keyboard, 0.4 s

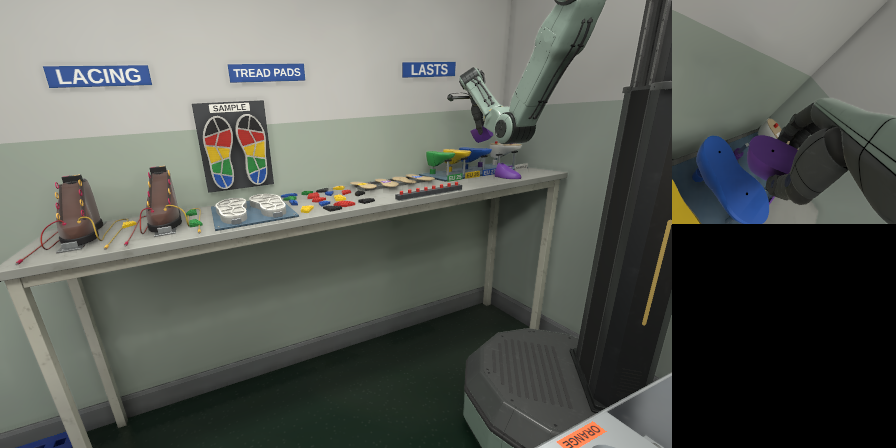R 653 92 1550, 22 97 11, 64 -23 73, 44, tips 19 23 149, 31 87 150, 8 86 150, -14 51 67. Base. Camera 1111, -2 31 95, 100 7 0

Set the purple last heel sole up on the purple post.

> d40 f36 w63 i9 e14 j14 x15
